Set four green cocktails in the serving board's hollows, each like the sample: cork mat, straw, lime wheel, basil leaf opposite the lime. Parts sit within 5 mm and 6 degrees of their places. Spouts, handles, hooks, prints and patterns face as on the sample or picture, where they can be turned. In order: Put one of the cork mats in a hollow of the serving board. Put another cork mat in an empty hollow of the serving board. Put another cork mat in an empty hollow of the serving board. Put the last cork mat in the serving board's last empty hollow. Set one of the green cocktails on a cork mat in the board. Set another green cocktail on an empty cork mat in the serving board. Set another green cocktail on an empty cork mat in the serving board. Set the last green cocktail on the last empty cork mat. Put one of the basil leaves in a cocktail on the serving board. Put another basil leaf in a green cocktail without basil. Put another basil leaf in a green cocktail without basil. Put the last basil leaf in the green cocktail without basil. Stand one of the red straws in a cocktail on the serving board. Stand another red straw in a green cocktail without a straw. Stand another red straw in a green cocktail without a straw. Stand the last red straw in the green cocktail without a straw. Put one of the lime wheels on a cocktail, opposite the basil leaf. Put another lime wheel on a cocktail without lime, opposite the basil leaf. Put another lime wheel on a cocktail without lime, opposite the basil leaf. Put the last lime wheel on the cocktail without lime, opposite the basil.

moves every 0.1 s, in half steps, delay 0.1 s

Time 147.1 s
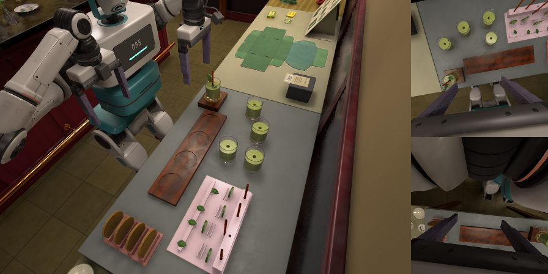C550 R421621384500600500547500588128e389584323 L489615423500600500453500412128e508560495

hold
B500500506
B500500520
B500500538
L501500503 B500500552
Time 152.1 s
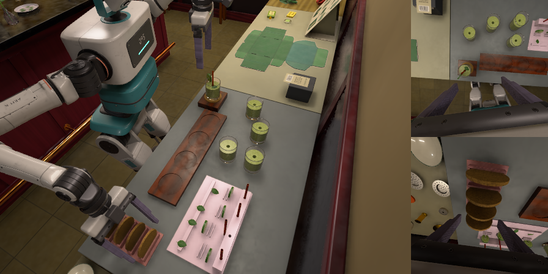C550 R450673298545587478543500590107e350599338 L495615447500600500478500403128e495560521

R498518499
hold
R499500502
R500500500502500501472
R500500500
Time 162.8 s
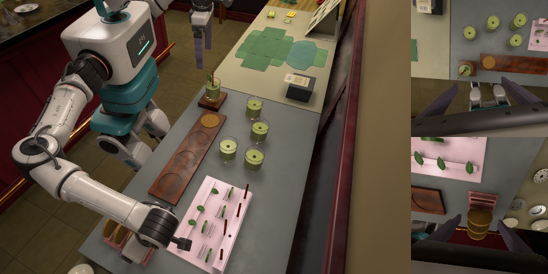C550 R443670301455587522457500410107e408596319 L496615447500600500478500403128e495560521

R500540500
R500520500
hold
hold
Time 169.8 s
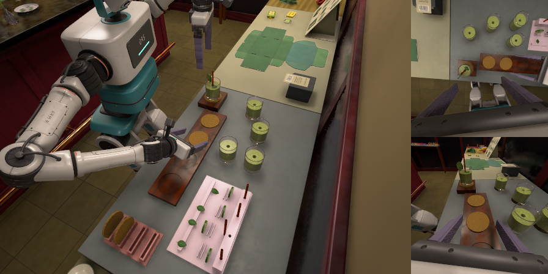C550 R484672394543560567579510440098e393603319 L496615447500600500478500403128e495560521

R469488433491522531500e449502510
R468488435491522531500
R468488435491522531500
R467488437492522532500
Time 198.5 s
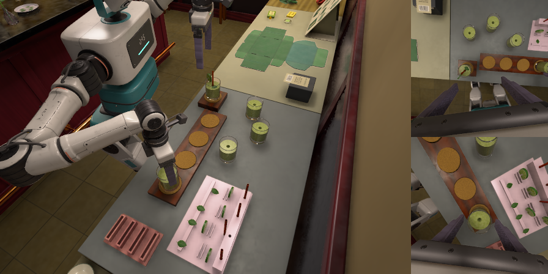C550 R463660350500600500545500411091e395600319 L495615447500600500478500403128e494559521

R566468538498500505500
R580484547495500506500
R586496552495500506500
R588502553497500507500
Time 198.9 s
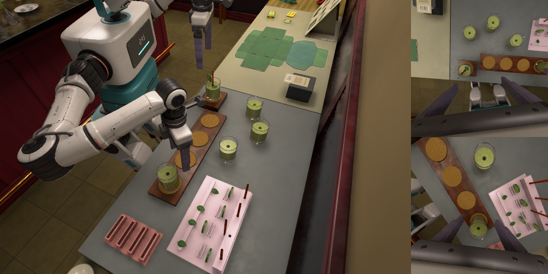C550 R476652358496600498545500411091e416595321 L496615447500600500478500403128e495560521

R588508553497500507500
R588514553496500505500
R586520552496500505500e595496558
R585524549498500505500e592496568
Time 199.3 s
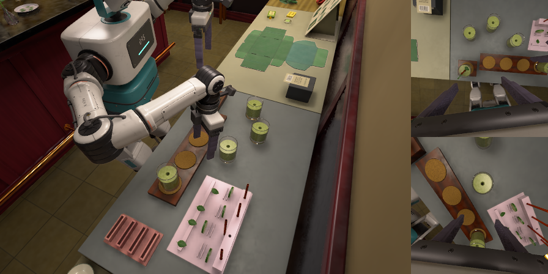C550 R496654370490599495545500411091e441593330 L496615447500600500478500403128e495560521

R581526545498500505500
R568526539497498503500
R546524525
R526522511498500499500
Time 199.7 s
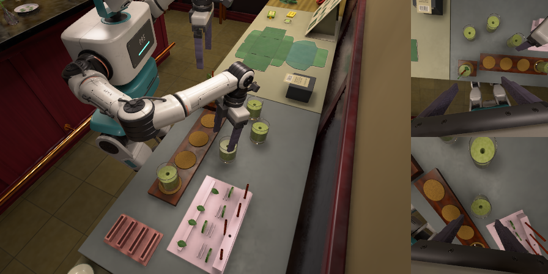C550 R512659380484599493545500411091e459593345 L496615447500600500478500403128e494560521

R509514504
R500508500
R499504497
hold
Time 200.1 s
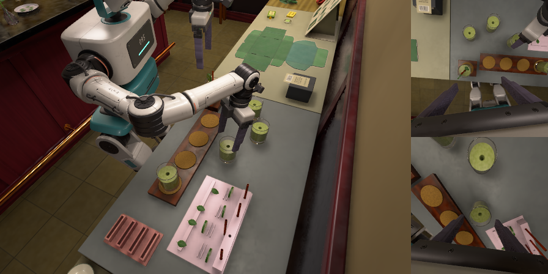C550 R516662382484598492545500411091e462594348 L496615447500600500478500403128e494560521

hold
hold
R500514500
R503532499
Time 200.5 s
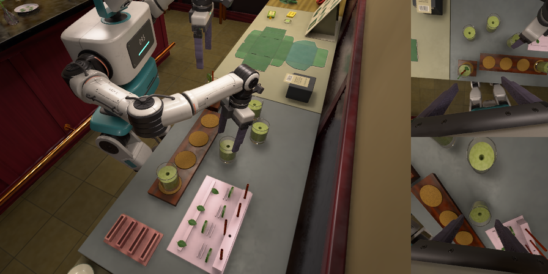C550 R516662382485599492545500411091e462595348 L496615447500600500478500403128e495560521

R503552499
R502562501
R500552500
R500534500
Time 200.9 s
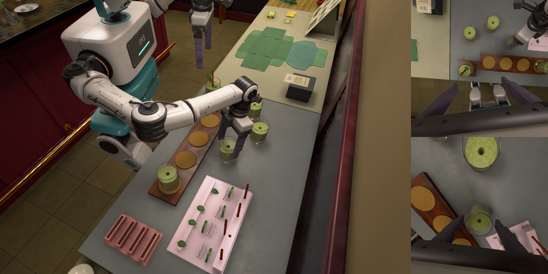C550 R516674381484598492545500411091e462599348 L496615447500600500478500403128e494560521

R500516500
hold
R500500500
R500500500500500500473
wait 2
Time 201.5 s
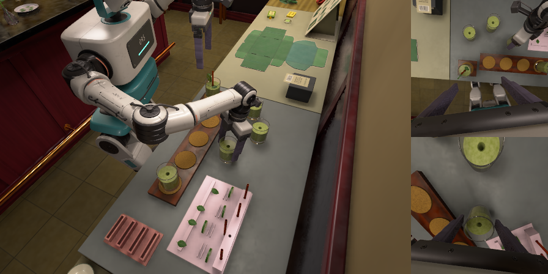C550 R516677381485598492545500411091e462602348 L496615447500600500478500403128e494560521

hold
hold
hold
R500496500
R500484500500500500492
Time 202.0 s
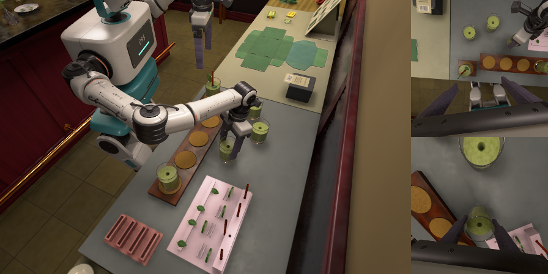C550 R516677381485598492546500411072e462602348 L496615447500600500478500403128e494560521

R494468499
R475454497
R454448495
R430456490
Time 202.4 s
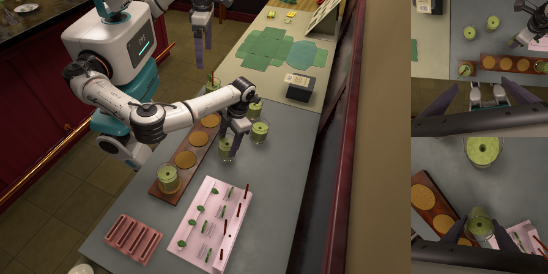C550 R514671381485598492546499411072e461599346 L496615447500600500478500403128e494560521

R409470488
R396484486501500503500
R395492486
R401500486
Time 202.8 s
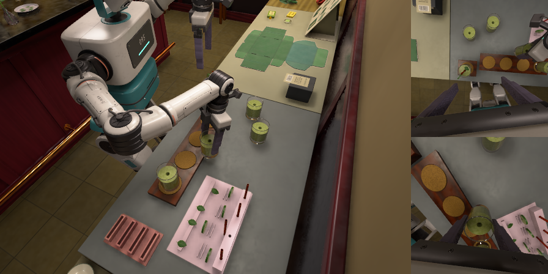C550 R498665379486599492546499411072e448596335 L496615447500600500478500403128e495560521

R413508489e439498464
R436512491
R459512493
R479512497
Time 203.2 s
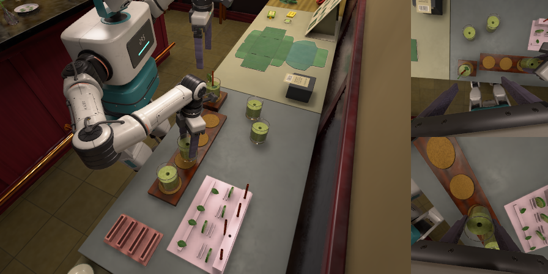C550 R477666376485599492546500411072e435596327 L495615447500600500478500403128e495560521

R492508499
hold
hold
hold
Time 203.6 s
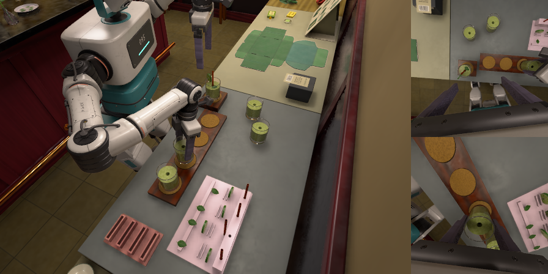C550 R474668375484598492546500411072e433597326 L496615447500600500478500403128e495560521

R500508500
R500518500
R500518500
R500514500500500500520
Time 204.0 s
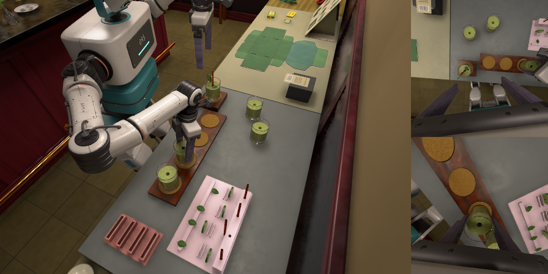C550 R474671375484598492546500411072e434598326 L496615447500600500478500403128e495560521

hold
R500502500
hold
hold
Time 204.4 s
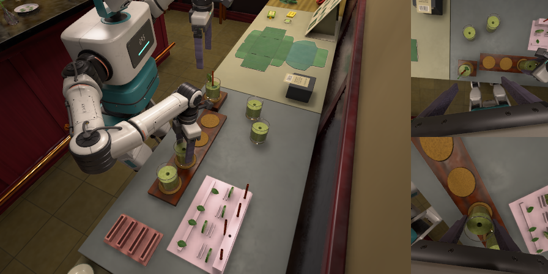C550 R474672375484598492546500411084e434599326 L496615447500600500478500403128e495560521

hold
R500496500
R500480500
R500460500 L503502499500500500464
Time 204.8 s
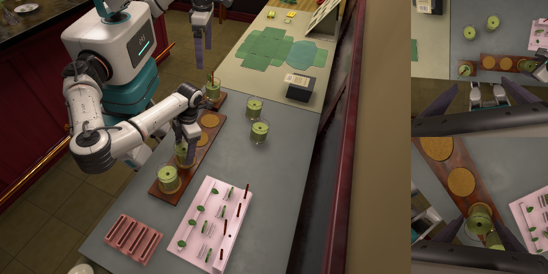C550 R474671375484598492546500411092e434599326 L496615447500600500478500403128e495560521

R500432500 L516510490499502497500
R499412497500498500500 L533522475497506492500
R498416484500492500500 L556536459495510487500
R497432468503484499460 L573544445493512481500
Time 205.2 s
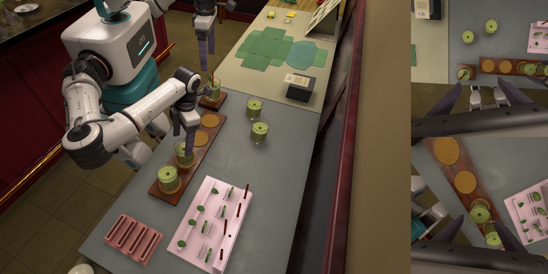C550 R474658375485599492546500411092e433594326 L499618444502600499476500403107e496561519

R497456448504474500460 L581550438491512481500e513522466
R495476434504466500460 L581552438489512480500e511522466
R495484428503462499460 L580554439490514478500
R493486427503462499470 L579556441492514479500
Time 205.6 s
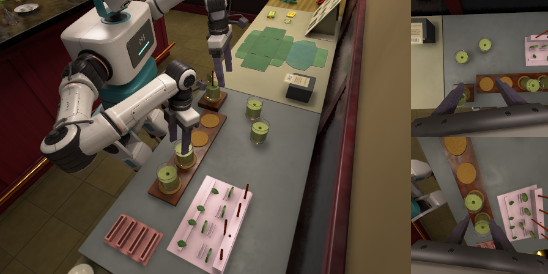C550 R473647363488599492564502424052e424592323 L518630430517598492466498406092e498567511

R493486427503462497500 L576560442491514481500
R493486427505462498500 L574566443489514480500
R495486428504462500500 L573568445490514478500e510540472
R495486428503462499500 L571568444490514478500e508540468
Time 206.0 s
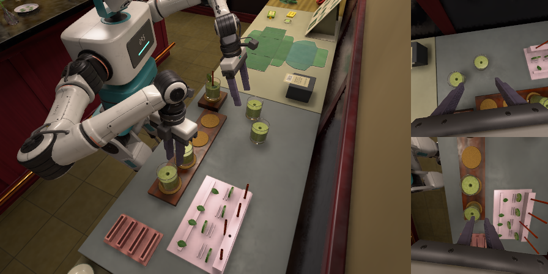C550 R472644347491599493583503445028e413594320 L534644418529594484455498410092e502576504

R495490428503462497500 L571566444489512480500e506544468
R493494427503460497500 L567562449491512481500
R493498427503460499500 L553550460493510486500
R493502427503462499500 L537536471495506491500
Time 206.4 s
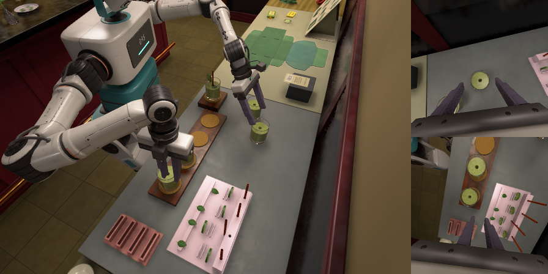C550 R470642331495600494596503472028e404596319 L548658407540588475447500415092e503585496

R495502428503462497500 L523522484496502494500
R493502427503462497500 L510510492
R493504427503460499500 L503502497
R495504428503460499500
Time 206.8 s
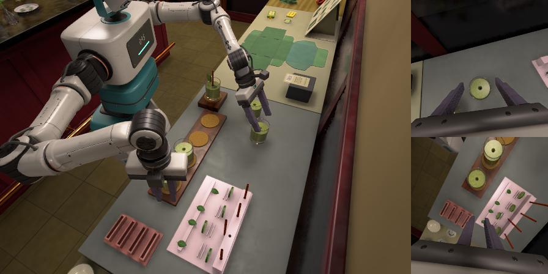C550 R469642315498600497600502500028e399597319 L553662403542587473446500416092e503590493

R494504430503462497500
R495504432503464497500 L500500500
R495502447503472499500
R498500466500482500500
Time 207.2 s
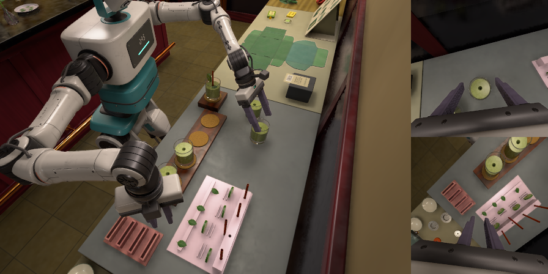C550 R468643301500600500597500525028e398597319 L553662403542586473446500416092e503590493

R499500482498490499500
hold
L500500500
hold
L500502500
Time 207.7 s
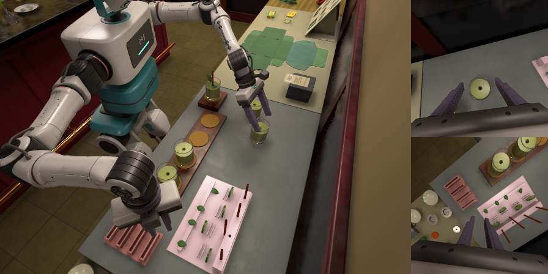C550 R467643296500600500594500533028e399597319 L553662403542586473446500416092e503590493

L502514501
L502530501
L502550501
L500562500
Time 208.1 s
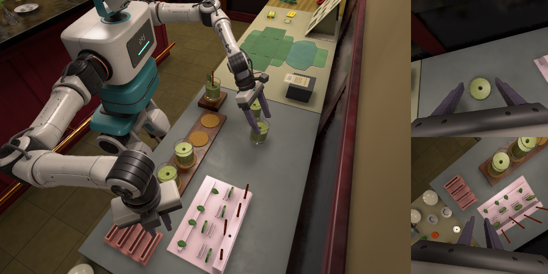C550 R467643296500600500594500533028e399597319 L553666404542586473446500416092e503592492

L500554500e500524491
L500534500
L500516500
hold
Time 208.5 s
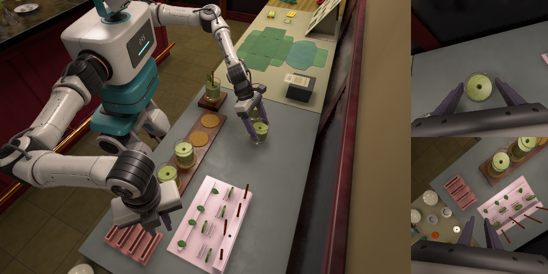C550 R467643296500600500594500533028e399597319 L553676404542586473446500416092e503598491

hold
L499500502500500500472
hold
L502500501
hold
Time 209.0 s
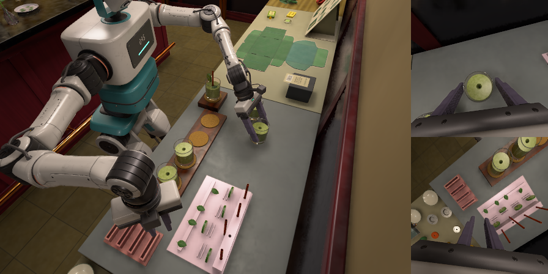C550 R467643296500600500594500533028e399597319 L553676404542586473446500416088e503598491

hold
hold
L498498499
L498484499
L494468499500502500500
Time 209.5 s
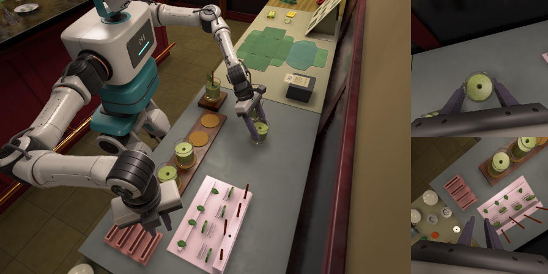C550 R467643296500600500594500533028e399597319 L553676404542587473446500416071e503598491

L476454500500504500500
L452450498500508500500
L427456496500512500500e501458522
L407470498500514500500e500460520
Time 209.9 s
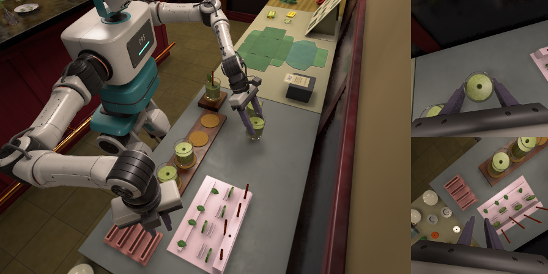C550 R467643296500600500594500533028e399597319 L546667403541586471442500419071e503593494

L396478497502516501500e498466514
L394482496502516501500e497474507
L392490496500516500500e496476505
L391498495499516502500e495484496
